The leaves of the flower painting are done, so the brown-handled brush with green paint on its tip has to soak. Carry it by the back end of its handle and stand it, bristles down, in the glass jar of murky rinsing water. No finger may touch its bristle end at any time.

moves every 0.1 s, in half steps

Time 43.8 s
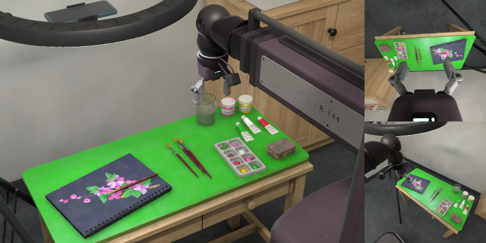C535 R517680524499600500413499451070e531631504

hold
R500502500
R500510500e500510500
R500518500e500518500
R500528500e500528500
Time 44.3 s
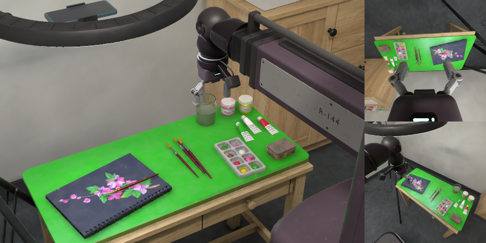C535 R517682524499600500413499451070e531633504

R500536500e500536500
R500546500e500542500
R500554500e500544500
R500558500e500544500
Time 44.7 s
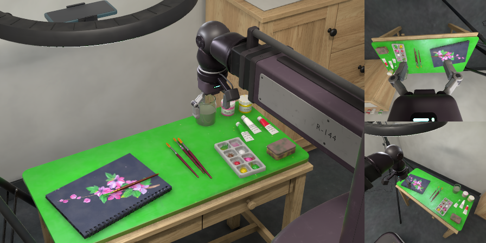C535 R517691524499600500413499451070e531642504

R500558500e500544500
R500556500e500544500
R500558500e500544500
R500558500e500544500
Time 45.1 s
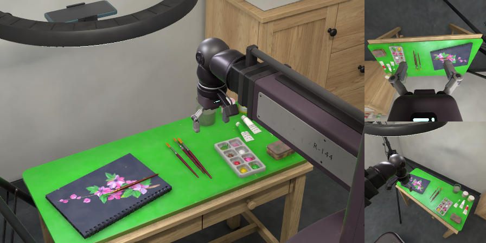C535 R517701524499600500413499451070e531652504

R500556500e500544500
R500556500e500544500
R500556500e500544500
R499556503e500544500
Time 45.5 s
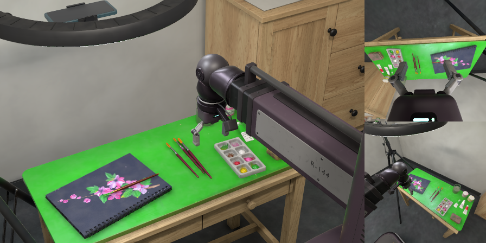C535 R517711524499600500413499451070e531662503

R499560503e498544501
R500558500e500544500
R502558499e502544499
R500558500e500544500
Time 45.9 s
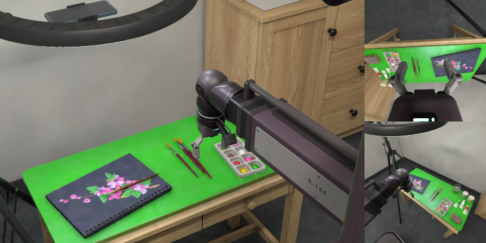C535 R517721524499600500413499451070e531672504

R500556500e500544500
R500556500e500544500
R500558500e500544500
R500558500e500544500
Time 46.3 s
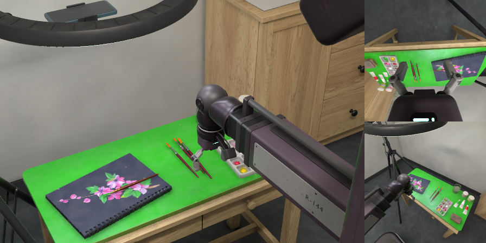C535 R517731524499600500413499451070e531682504

R500558500e500544500
R500556500e500544500
R500550500e500544500
R500542500e500542500
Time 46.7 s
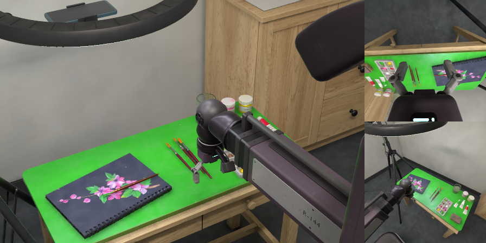C535 R517741524499600500413499451070e531692504

R500530500e500530500
R500514500e500514500
hold
hold
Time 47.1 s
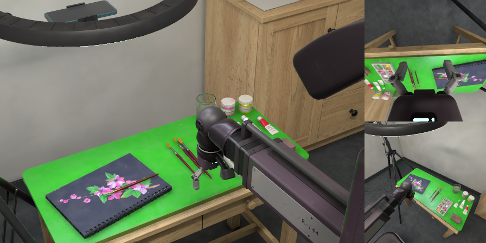C535 R517745524499600500413499451070e531696504

R494500506500494500500
R488500511500488500495
R480500521500478500500
R472500528500470500493
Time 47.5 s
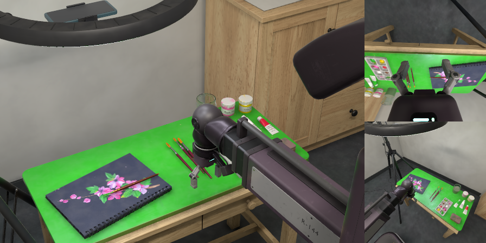C535 R514745527499600500419499441064e529696506

R468500532500464500500
R467500535500462500495
R467500535500462500500
R466500533500462500495
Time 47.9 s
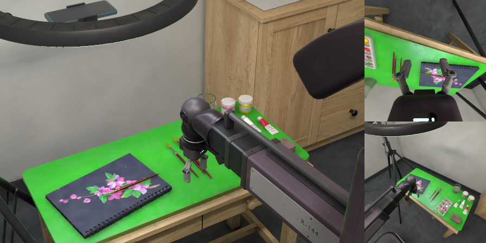C535 R507745535500600499439499421056e522696514

R466500533500462500500
R466500533500462500496
R467500535500462500500
R467500535500462500496
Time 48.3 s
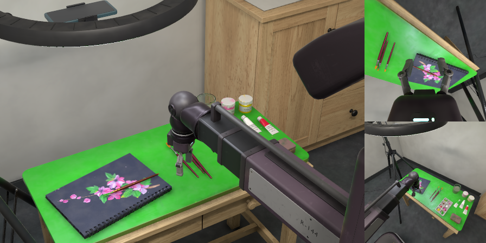C535 R499745542500600499464499407048e515696521

R466500536500462500500
R465500534500462500495
R466500533500462500500
R467500535500462500496
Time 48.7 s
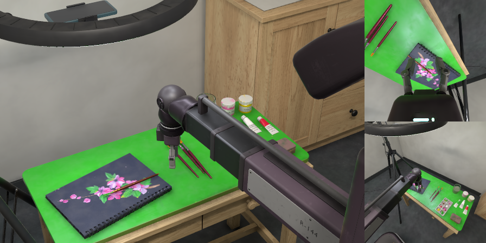C535 R492745550500600499492499400040e508696529

R467500535500462500500
R466500533500462500496
R466500533500462500500
R466500533500462500495
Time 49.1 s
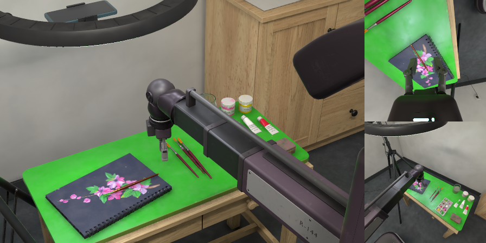C535 R485745557500600499520499402033e501696537

R467500535501462502500
R467500535501462502497
R470500531500466500500
R473500525500470500500
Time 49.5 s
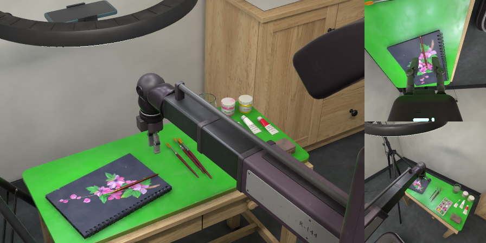C535 R478745564500600499546500411027e494696544

R482500517500480500500
R490500510500488500500
R496500505
R499500503
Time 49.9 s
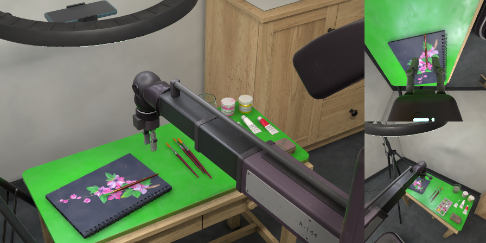C535 R476745566500600500553500415027e492696547

hold
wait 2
R500508500e499508498
R500524500e499524498
R500540500e499538498
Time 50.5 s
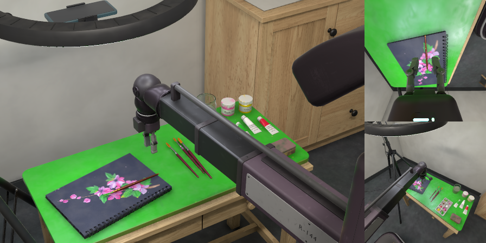C535 R476748566500600500553500415027e492698547

R500552500e499544498
R500558500e499546498
R500558500e499544498
R500558500e500544500
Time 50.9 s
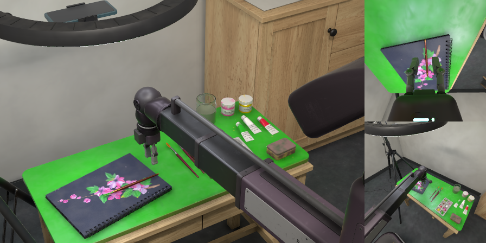C535 R476758566500600500553500415027e492708547

R500558500e500544500
R500558500e500544500
R500552500e499544498
R500538500e499538498
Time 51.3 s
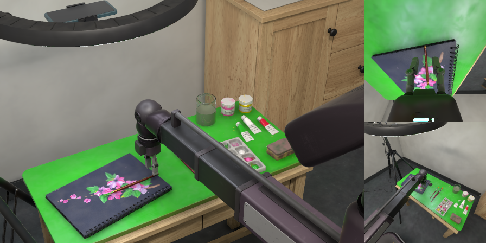C535 R476768566500600500553500415027e492718547

hold
hold
R500498500
hold
hold
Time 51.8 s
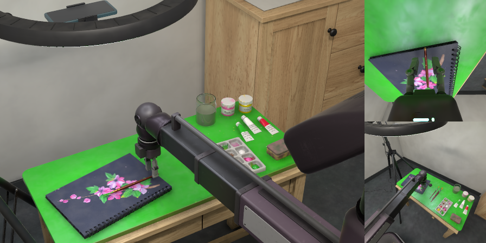C535 R476770566500600500553500415027e492721547

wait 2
R500502500
R500506500
R500508500
R500508500
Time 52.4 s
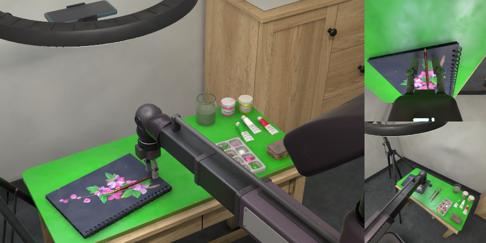C535 R476771566500600500553500415027e492722547

R500508500
R500508500
R500508500
R500508500
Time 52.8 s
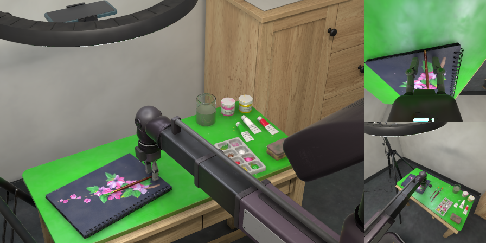C535 R476773566500600500553500415027e492724547

R500506500
R500504500
R500500500
hold
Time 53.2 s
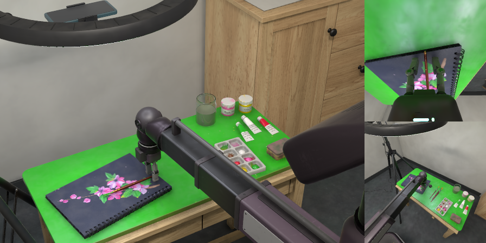C535 R476773566500600500553500415027e492725547

hold
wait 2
R500500500500500500473
hold
hold
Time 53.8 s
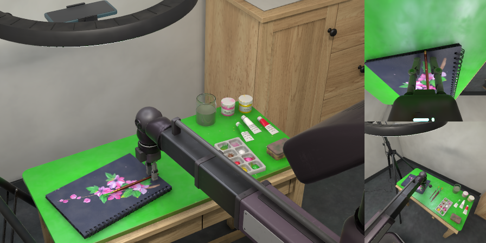C535 R476773566500600500553500415013e492724547

hold
hold
hold
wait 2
R500498500
